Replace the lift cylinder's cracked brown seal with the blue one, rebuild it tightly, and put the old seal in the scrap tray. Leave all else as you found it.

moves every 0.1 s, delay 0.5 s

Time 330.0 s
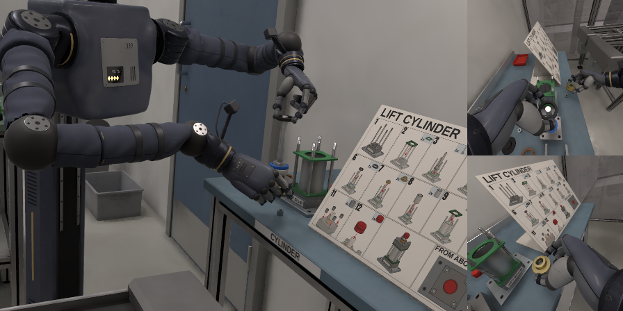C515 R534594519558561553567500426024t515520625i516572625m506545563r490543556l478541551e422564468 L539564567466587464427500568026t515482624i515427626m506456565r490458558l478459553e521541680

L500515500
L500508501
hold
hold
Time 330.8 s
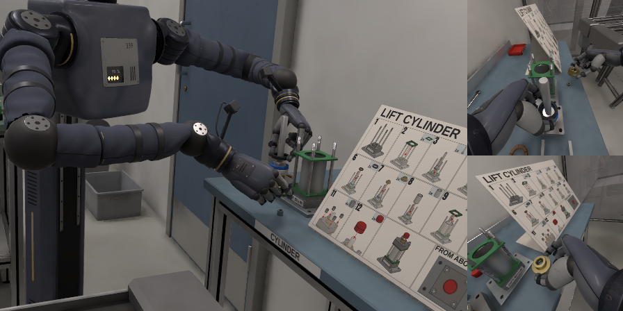C515 R534594519558561553567500426024t515520625i516572625m506545563r490543556l478541551e422564468 L539586568466587464427500568026t515482624i515427626m506456565r490458558l478459553e519546681

L499501500t502492499
L498503499
L499505499
L500506500
L500506501
L499505500
L499504500t499493499
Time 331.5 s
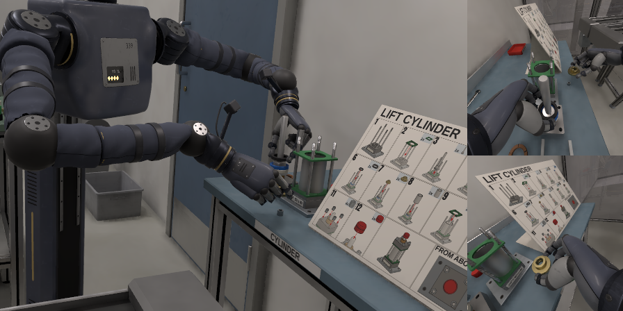C515 R534594519558561553567500426024t515520625i516572625m506545563r490543556l478541551e422565468 L539587567466587464427500568026t516482624i515427626m506456565r490458558l478459553e519546681

L499503500
hold
hold
hold
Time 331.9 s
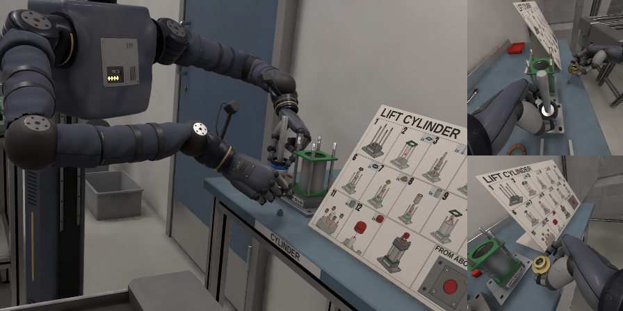C515 R534594519558561553567500426024t515520625i516572625m506545563r490543556l478541551e422564468 L539589567466587464427500568026t516482624i515427626m506456565r490458558l478459553e519547681

Lt500496500i500504500
Rt503513497i501488497 Lt501500500i500501500
Lt500502500i500499500
Lt500503500i500497500
Lt500504500i500496500
Rt500512498 Lt500508500i500491500m500500502r500500502l500500502
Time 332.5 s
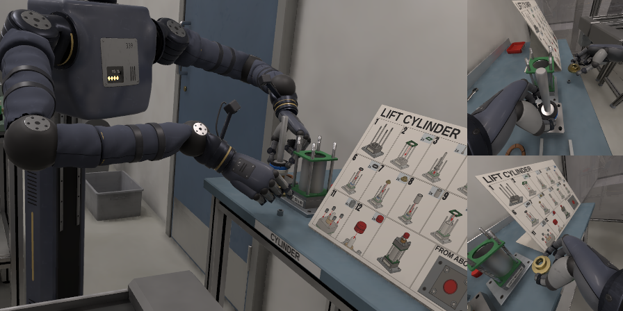C515 R534594519558561553567500426024t515520625i516572625m506545563r490543556l478541551e422564468 L539590567466587463427500568026t515482624i515427626m506456565r490458558l478459553e519547681

Li500490499m500501505r500500503l500500503
Li500493500m500501507r500500504
Lm500500506r500500503l500500503
Lm500500504
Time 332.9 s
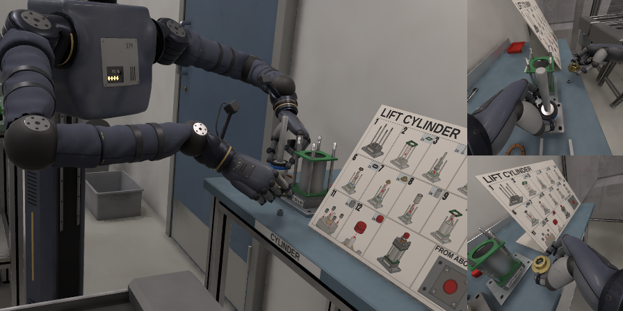C515 R534594519558561553567500426023t517520624i515572625m506545563r490543556l478541551e422565468 L538590567466587464427500568030t515484624i515424626m506456565r490458558l478459553e519547681

L502493501i500501500m500500503r500500502
L504482504r500500502l500500501
L511474511
L520470520r500501501
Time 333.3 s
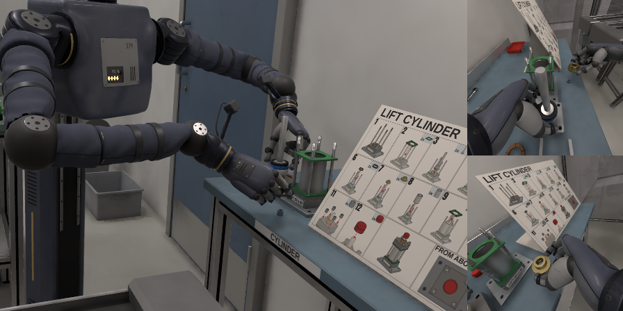C515 R534594519558561553567500426024t516520624i515572625m506545563r490543556l478541551e422565468 L538590567466587464427500568041t515491624i515414626m506457570r490458561l478459555e519547681

R500495501 L527469526r500501501l501501501
R500487501 L529469528
R500473500 L529469527r500501501
R500457499e506476491 L529468527r500501501l500501501
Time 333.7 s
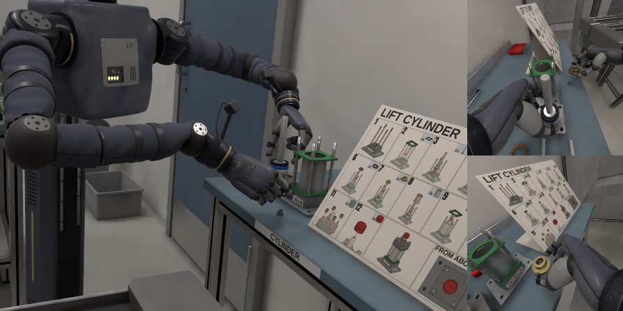C515 R534594518558561553567500426024t516520624i515572625m506545563r490543556l478541551e422564468 L541584570466587464427500568041t515492624i515415626m506457574r490458564l478459558e518544682

R499448500e508470490 L526471525
R499445500e508469492 L522477520e500492503
R500447505e511471495 L515484514
R502449513e516474499 L509490508
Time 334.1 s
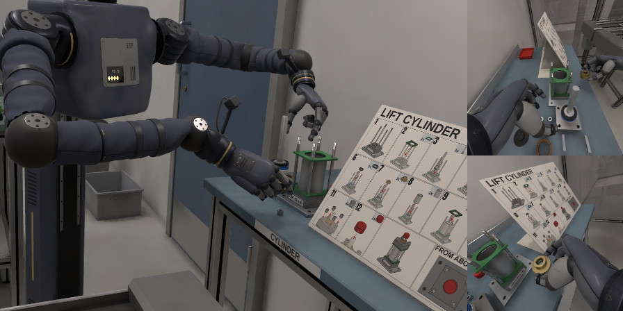C515 R534588519558561553567500426024t516520624i515572625m506545563r490543556l478541551e422562467 L553570582466587463427500568041t515492624i515415626m506457574r490459565l479460559e515537687

R502462527t500513498e524482506 L504495504
R504479541e532492514
R505493551e538499521
R505498555e540503526
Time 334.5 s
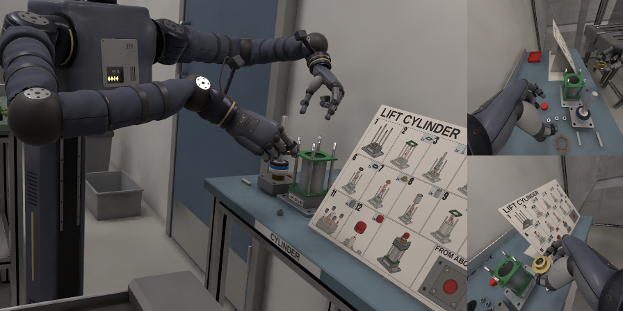C515 R534568519559561553567500426024t516520624i515572625m506545563r490543556l478541551e425552464 L561560590466587463427500568041t515492624i515415626m506457574r490460566l478461559e514535689

R505499554e540502530
R505499554e539500533
R504499549e534499532
R503500540e527500529
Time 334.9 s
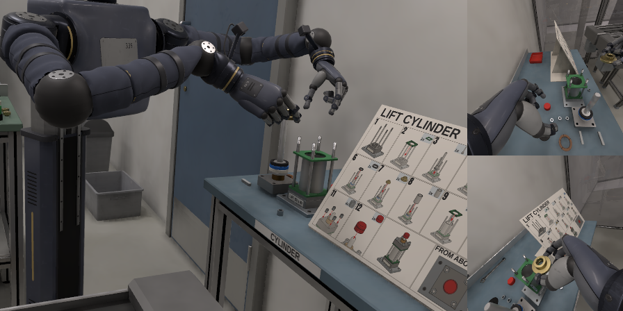C515 R535554533558561553567500426024t515519624i515572625m506545563r490543556l478541551e435544466 L563558592466587464427500568041t515492624i515415626m506457574r490460566l478461559e514534689

R502502527e517501520 L500500500
R501503513
R500503504
hold
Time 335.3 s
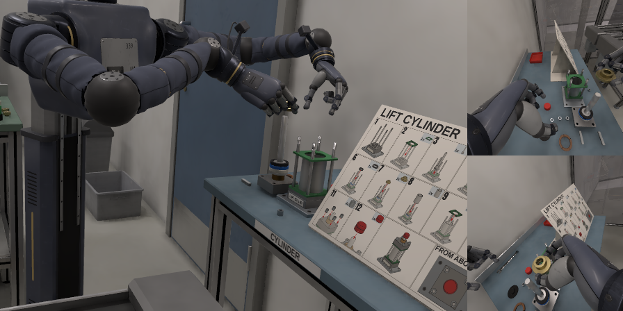C515 R536554556558561553567500426024t515519624i515572625m506545563r490543556l478541551e452545479 L563559592466587464427500568041t515492624i515415626m506457574r490460566l478461559e514534689

hold
hold
hold
hold
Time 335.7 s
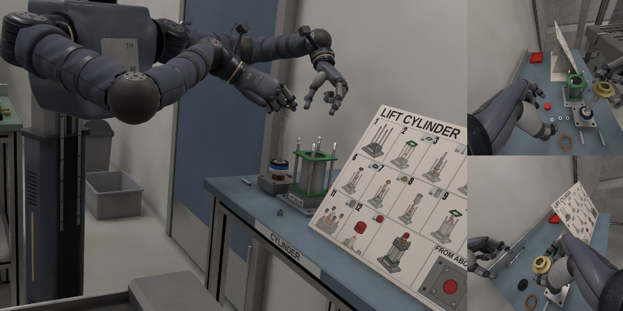C515 R537555566558562553567500426024t515519624i515572625m506545563r490543556l478541551e459545489 L563559592466587464427500568041t515492624i515415626m506457574r490460566l478461559e514534689

R500503499
R500506499
R500507499
R500507499
R500506499
R500505499
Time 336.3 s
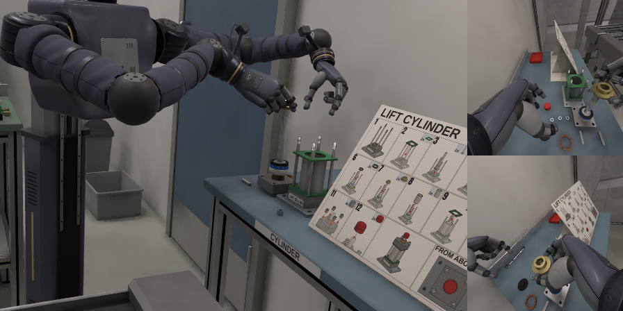C515 R537555566558561553567500426024t515519624i515572625m506545563r490543556l478541551e459546489 L563559592466587464427500568041t515492624i515415626m506457574r490460566l478461559e514534689

R500505499
R499505500
R499503500
R499502500
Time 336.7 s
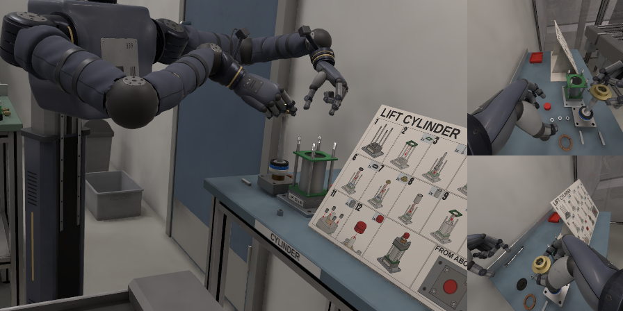C515 R537559566558561553567500426024t515519624i515572625m506545563r490543556l478541551e458548488 L563559592466587464427500568041t515492624i515415626m506457574r490460566l478461559e514534689

hold
hold
hold
hold
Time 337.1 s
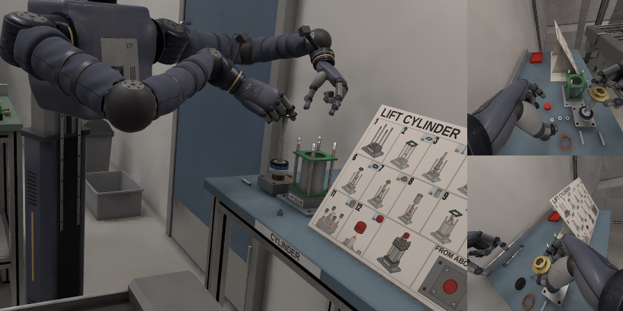C515 R537561566558561553567500426024t515519624i515572625m506545563r490543556l478541551e458549488 L563559592466587464427500568041t515492624i515415626m506457574r490460566l478461559e514534689

hold
R500506500
R500513500e499504501
R500520500e497508500
R500524500e496512501
R499527500e495515502
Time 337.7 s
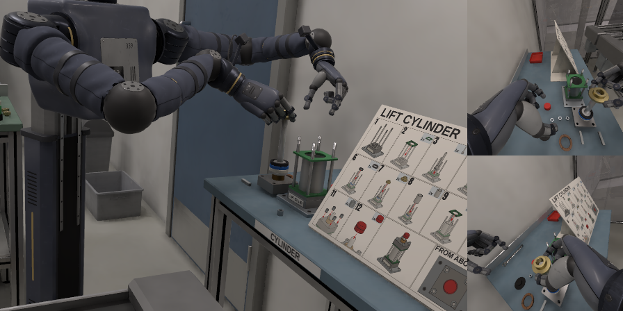C515 R537561566558561553567500426024t515519624i515572625m506545563r490543556l478541551e458550488 L563559592466587464427500568041t515492624i515415626m506457574r490460566l478461559e514534689

R499527500e494515501
R499528500e494514502
R500527500e495513502
R500521500
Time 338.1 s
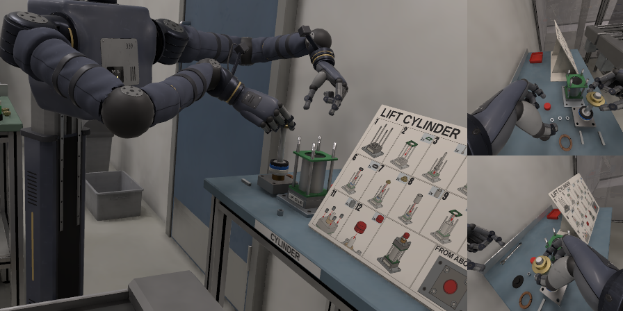C515 R537570566558561553567500426024t515520624i515572625m506545563r490543556l478541551e456554488 L563559592466587464427500568041t515492624i515415626m506457574r490460566l478461559e514534689

R499515500
R499510500
R500508500
R500505500
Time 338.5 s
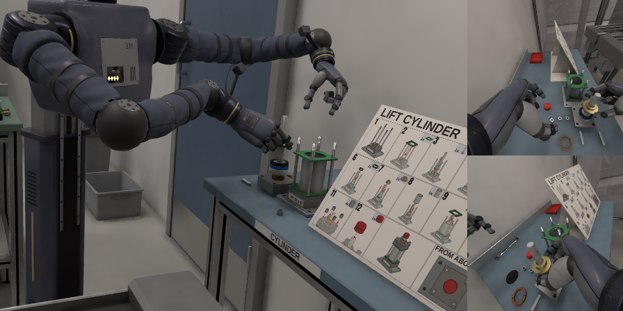C515 R537582566558561553567500426024t515520624i515572625m506545563r490543556l478541551e454560489 L563559592466587464427500568041t515492624i515415626m506457574r490460566l478461559e514534689

R500503500
hold
R499501500
hold
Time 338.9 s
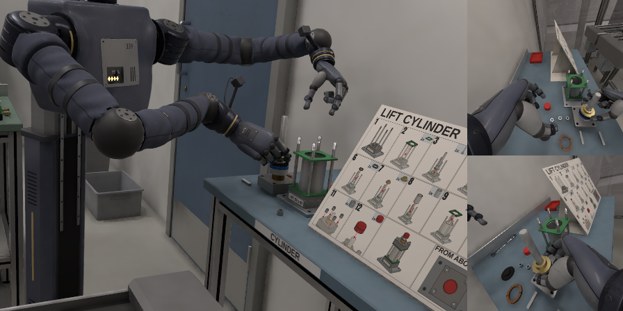C515 R537587566558561553567500426024t515520624i515572625m506545563r490543556l478541551e453563489 L563559592466587464427500568041t515492624i515415626m506457574r490460566l478461559e514534689

hold
Rt501510498i501491498
Rt500503500i500497500
Rt500499500i500501500
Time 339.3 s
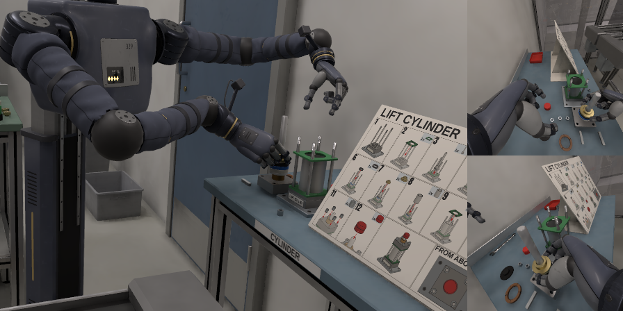C515 R537588566558561553567500426024t515520624i515572625m506545563r490543556l478541551e452564490 L563559592466587464427500568041t515492624i515415626m506457574r490460566l478461559e514534689

Rt500498500i500502500
Rt500497500i500503500
Rt500496500i500504500
Rt500495500i500505500m500499505r500498504l500499504
R500500500t500497500m500498507r500499504l500499503
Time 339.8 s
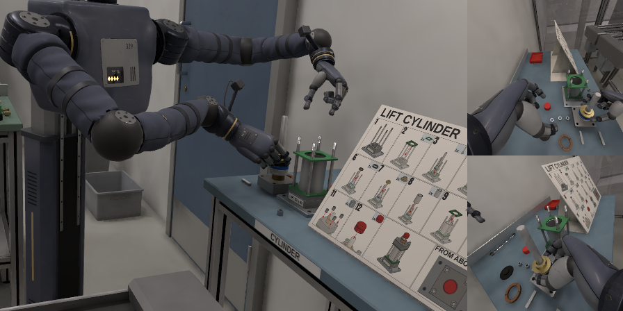C515 R537588566558561553567500426024t515519624i515573625m506545563r490543556l478541551e452564490 L563559592466587464427500568041t515492624i515415626m506457574r490460566l478461559e514534689

Rm500498508r500498507l501498506
Rm500500506l501500503
R500499500m500501504r500500504l500500503
R500494500m500501503r500500502l500500502
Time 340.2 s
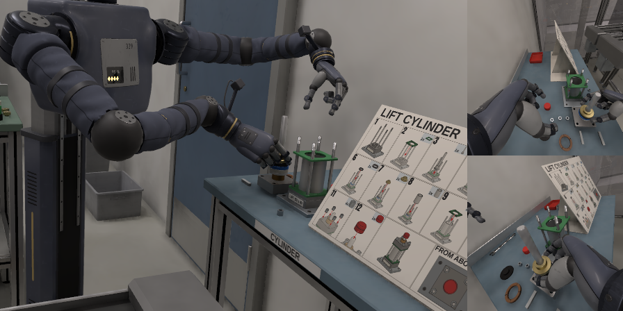C515 R537588566558561553567500426030t514515624i515577625m506545563r490543556l478541551e452564490 L563559592466587464427500568041t515492624i515415626m506457574r490460566l478461559e514534689

R500490500r500500502
R499491500
R500493500r500500501l501500501e503494500
Rr500500501
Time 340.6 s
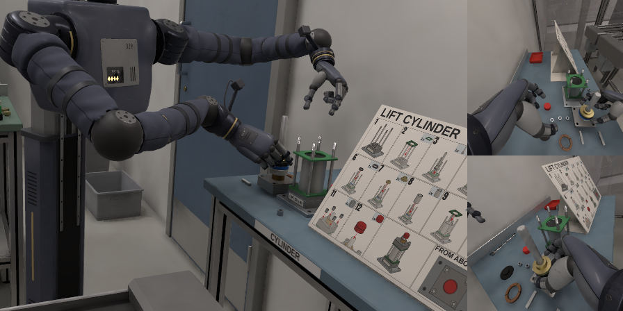C515 R537588566558561553567500426033t514513624i515580625m506542571r490540563l478540556e452564490 L563559592466587464427500568041t515492624i515415626m506457574r490460566l478461559e514534689

hold
R499500500
hold
Rt501504500i500496500l500499501
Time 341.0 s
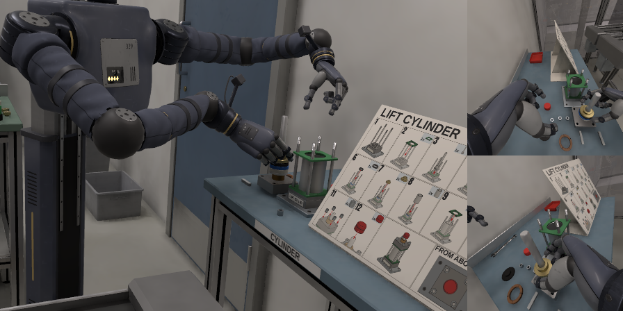C515 R537585566558561553567500426033t514513624i515580625m506543574r490540565l478540558e453562489 L563559592466587464427500568041t515492624i515415626m506457574r490460566l478461559e514534689

Rt501507500i500493500
Rt501511499i501489499m500500499r500500499l500500499
Rt500502500i500498500m500500501r501500500l501500500
Rt500503500i500497500m500500501
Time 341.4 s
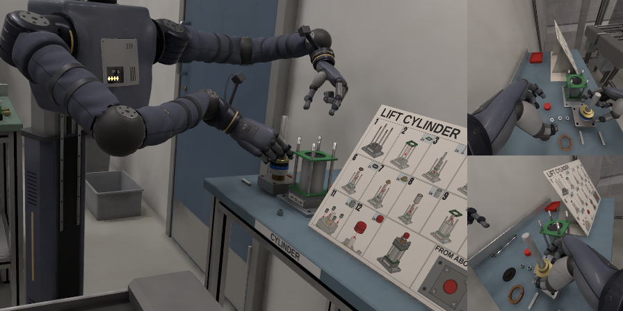C515 R537584566558561553567500426033t514513624i515580625m506543574r490540566l479540559e453561489 L563559592466587464427500568041t515492624i515415626m506457574r490460566l478461559e514534689

Rt500504500i500496500m500500501
Rt501522495i502479495m500500497r499500498l500501498
Rt500504499i500497499m500500499r499500500l499500500
Rt499497501i499504501
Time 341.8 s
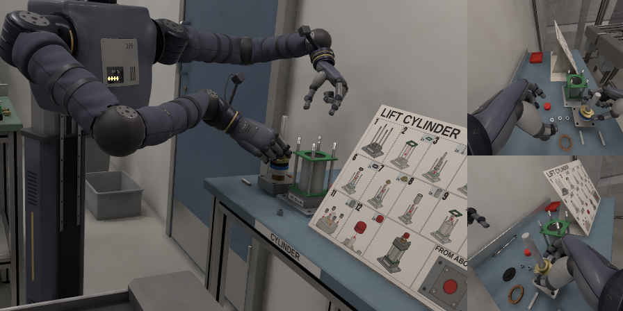C515 R537584566558561553567500426021t515521624i516571625m506543574r490540566l479539559e453561489 L563559592466587464427500568041t515492624i515415626m506457574r490460566l478461559e514534689

Rt499495501i499506501l500500501
Ri499504501m500500501
Rt500499500i500501500
hold
R500500500i500499500
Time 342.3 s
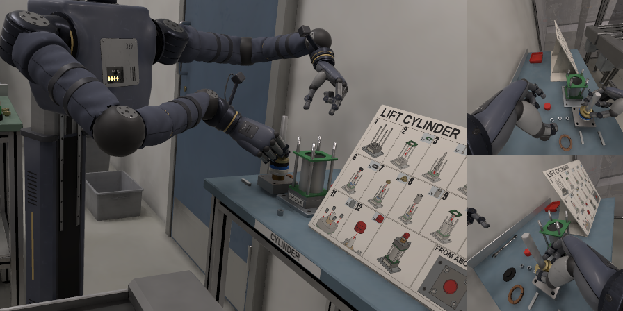C515 R537584566558561553567500426011t516528623i516565624m506543573r490540565l479539558e453561489 L563559592466587464427500568041t515492624i515415626m506457574r490460566l478461559e514534689

R500502500
R500504500
R500505500
R500505500
R499504500
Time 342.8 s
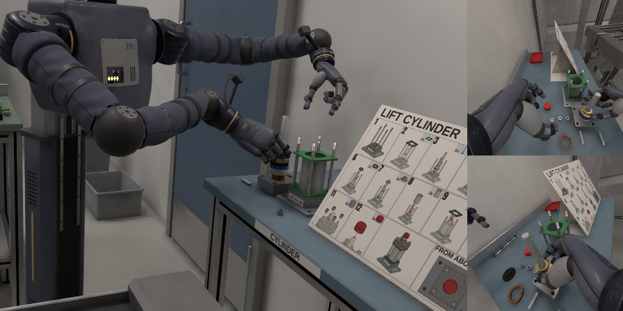C515 R537584566558561553567500426018t515523624i515570625m506543574r490540566l479539559e453561489 L563559592466587464427500568041t515492624i515415626m506457574r490460566l478461559e514534689

R499504500
R500503500
Rt499500500
Rt498500500
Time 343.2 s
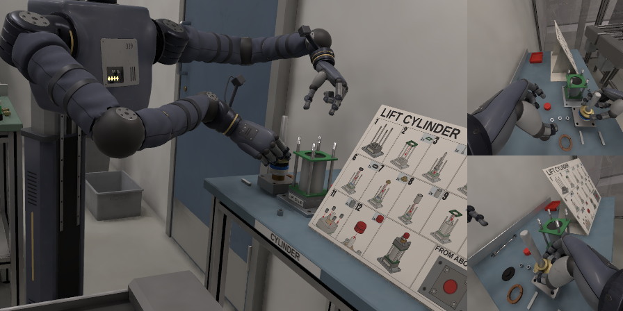C515 R537586566558561553567500426018t515523624i515570625m506543574r490540566l479539559e453562489 L563559592466587464427500568041t515492624i515415626m506457574r490460566l478461559e514534689

Ri499499500
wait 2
Li500499500m500500501
Rt498500500 Lt500505501i502494501m499499512
Lt500512500i505486500m498486534
Lt500517499i506484499m499463546
Rt497500500 Lt500515498i506488498m501443536
Ri499498500 Li504493498m502457517
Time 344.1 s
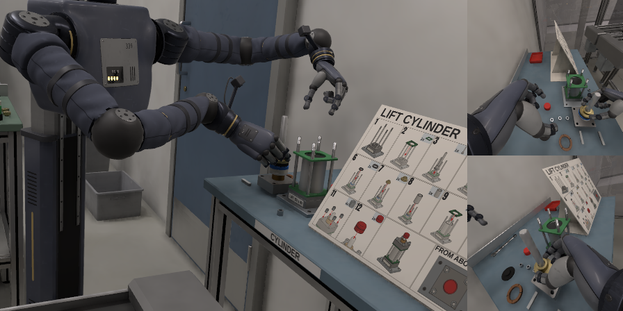C515 R537586566559561553567500426018t516524624i515570625m506543574r490540566l479539559e453563489 L563559592466587464427500568041t515492624i515415626m506457574r490460566l478461559e514534689

Lm501473502
Lm500488500
hold
Ri500498499 Lm500497500
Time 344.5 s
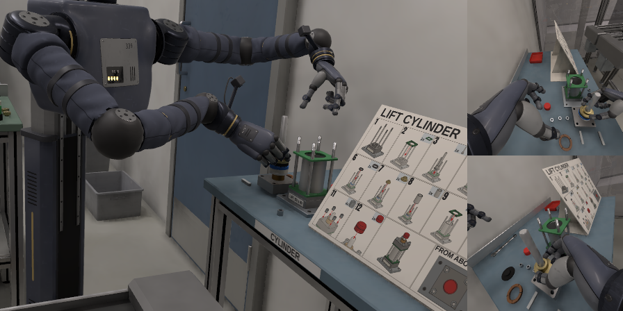C515 R537586566559561553567500426018t516524624i515570625m506543574r490540566l479539559e453563489 L563559592466587464427500568084t515509624i521398625m505423623r490460566l478461559e514534689

hold
Rt497501500
Ri500499500
R498499498 Lt500489502i500511502m500507500
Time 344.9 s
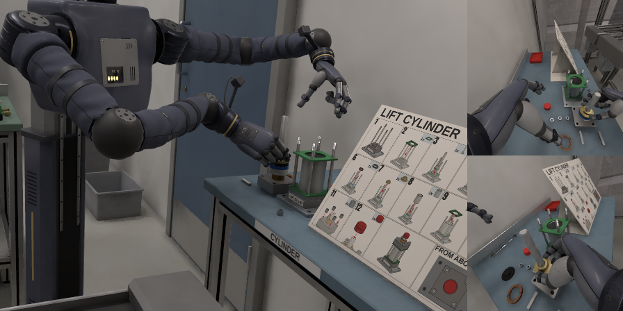C515 R537586566559561553567500426018t515524624i515570626m506543574r490540566l479539559e453563489 L563559592466587464427500568096t515512623i523395624m506394626r490460566l478461559e514534689

R496490494499500501500 Lt500483502i500517502m500512500
R491482485e495485485 Lt500485501i500515501m500511500
R483479473499499501500t501500500i500501500e484481473 Lt500490500i500510500m500511500
R476480463498498502500t502499500e473481466 L495499496501501498500t500491500i500509500m500512500
R474480460498498502500e467481464 L486497488503504494500t500488500i500510500m500512500
R474481460498498502500e465480467 L476494479506508488500t500489500i500510500m500512500
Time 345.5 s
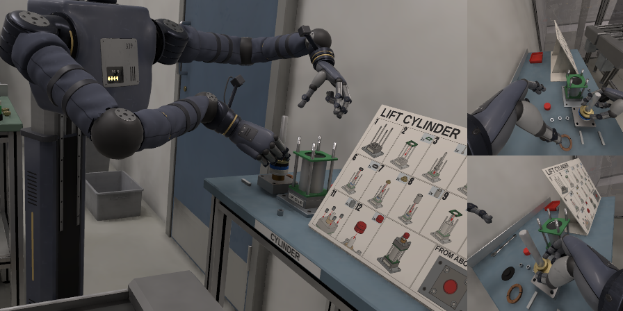C515 R536586565558561553567500426017t514524625i515569625m506543574r490540566l479539559e452563489 L563559592466587464427500568092t515506624i523401625m506398626r490460566l478461559e514534689

R475482460498498502500t501500500e461478468 L468492471508511484500t500491500i500512500m500512500
R475481460498498502500 L462491466509513481500t500491500i500506500m500512500
R475481460499498502500 L460491464509513480500t500492500i500507500m500505500
R475481461499497502500 L463492467509512481500t500496500m500505500
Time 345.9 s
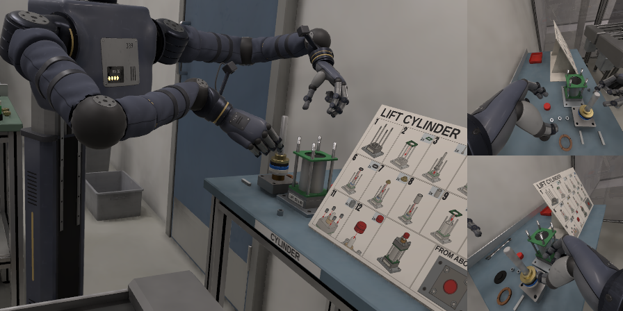C515 R528576550556564552569500427018t514524624i515570625m506543574r490540566l479539559e443554475 L561558590469589466429501570057t515489625i523418626m506415626r490460566l478461559e515534688

R475481461498497502500e450475481 L470495474507510485500t500498499i500504499m500502499
R476482463498498502500 L479500482505507490500i500501500m500503500
R480485470498499502500 L489504492502504495500t500499500
R486489478499499502500 L497506498
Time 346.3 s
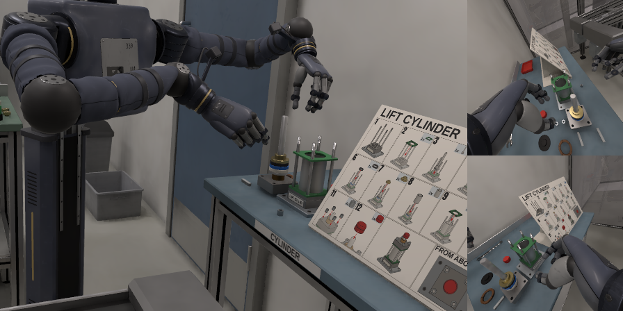C515 R517568532553567552571500429018t515524624i515570625m506543574r490540566l479539559e425545462 L547555576489598483444508583034t515477625i523429626m506429626r490460566l478461559e522536679

R492494487
R496497493
hold
hold
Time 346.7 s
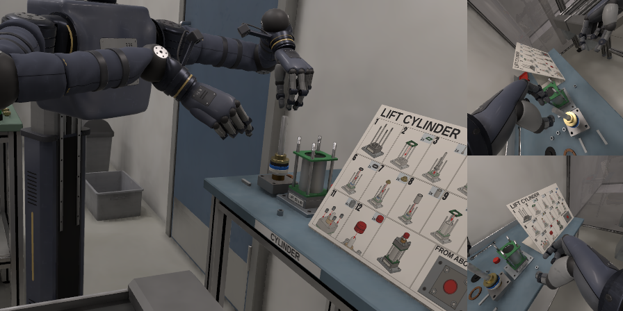C515 R507560516549570552573500431018t515524624i515570625m506543574r490540566l479539559e406536455 L538555568504600492455509589029t515475624i523432626m506431625r490460566l478461559e528537669

hold
hold
L500506500
L500513499
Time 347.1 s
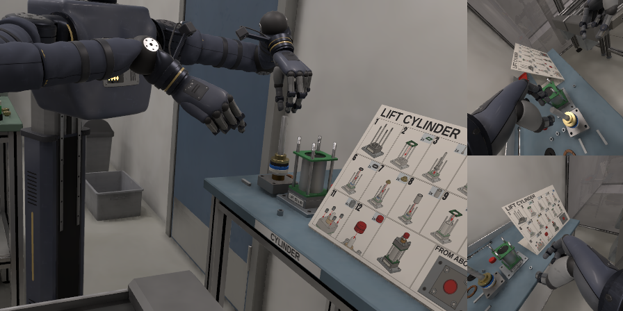C515 R505559512548571552573500432018t515524624i515570625m506543574r490540566l479539559e401534454 L538556568504600492455509589028t515475625i523432626m506432626r490460566l478461559e528537669

L499515499
L500514499
R500500500 L500511499
L500507499
hold
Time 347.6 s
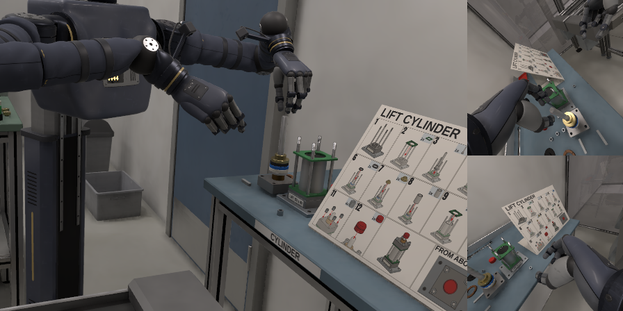C515 R505559512548571552573500432018t515524624i515570625m506543574r490540566l479539559e400534454 L538558568504600492455509589028t515475625i523432626m506432626r490460566l478461559e528538670

hold
hold
Lt500494500i500507500m501506500
hold
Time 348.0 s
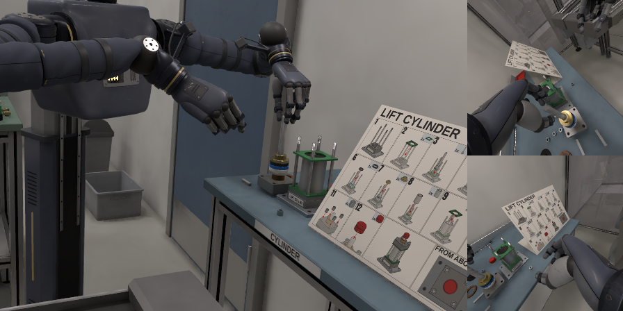C515 R505559512548571552573500432018t515524624i515570625m506543574r490540566l479539559e400534454 L538563567504600492455509589028t515475625i523432626m506432626r490460566l478461559e527540670

Lt499494500i500507500m500506500
Lt499494499i500507499m500506499
Lt500495500i500507500m500506500
Lt500495500i500506500m500505500
Lt500499500i500501500m500501500
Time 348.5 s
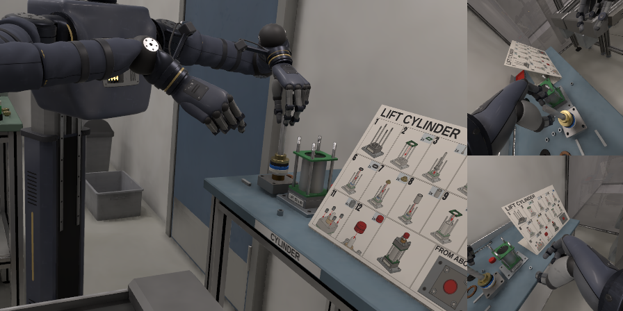C515 R505559512548571552573500432018t515524624i515570625m506543574r490540566l479539559e400534454 L538563567504600492455509589020t516471625i523437626m507436626r490460566l478461559e527540670

Lt501495498i499503498m500502498
Lt501490496i499504497m499504497r500500497l501499498
Lt501487496i499506498m499505498
Lt501488496r500500497l501499497
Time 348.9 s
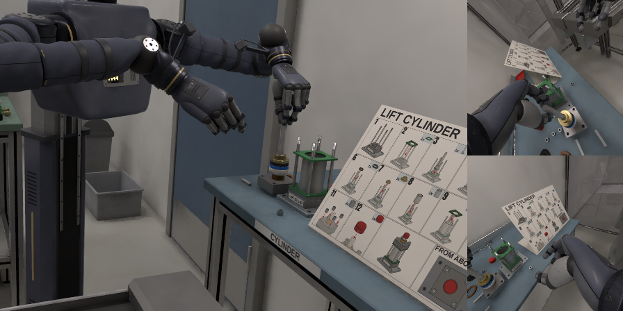C515 R505559512548571552573500432018t515524624i515570625m506543574r490540566l479539559e400534454 L538563567504600492455509589010t515467625i524443626m507442626r490460566l478461559e527540670

Lt501489497i499506498m500505498r500500497
L500500500r500500497l500500498
Lr500500497l500500498
hold
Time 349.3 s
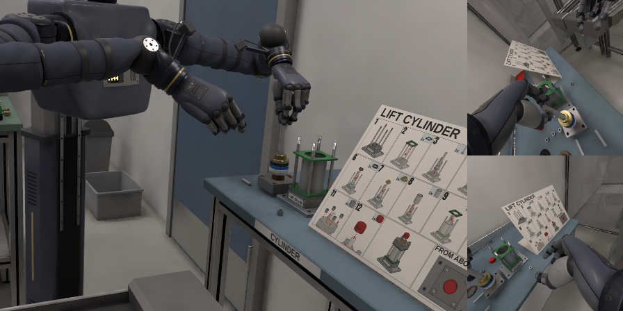C515 R505559512548571552573500432018t515524624i515570625m506543574r490540566l479539559e400534454 L538563567504600492455509589008t515465624i524443625m506442625r490460564l479460558e527540670

L500498500r500499497l500499498
L500495500
L500491500
L499486500r499499498l500499498
L499480500
L499471500
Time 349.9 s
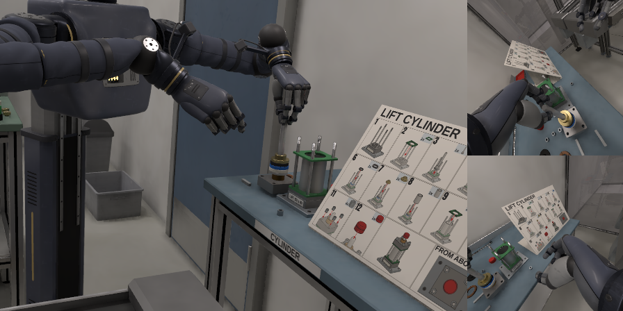C515 R505559512548571552573500432018t515524624i515570625m506543574r490540566l479539559e400534454 L538563567504600492455509589007t515465624i524444625m506442625r490460560l479460554e527540670

L500464500r500498499l500500499
L501460499
L502459496e508482483
L505459491
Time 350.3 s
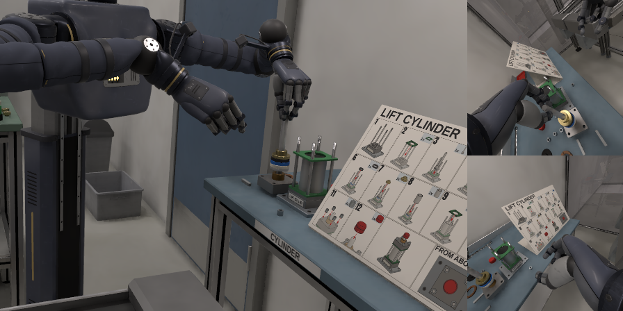C515 R505559512548571552573500432018t515524624i515570625m506543574r490540566l479539559e400534454 L538560567504600492455509589007t515465624i524444625m506442625r490459557l478458552e528539670

L509462485
L513469480
L517478475
L519488472
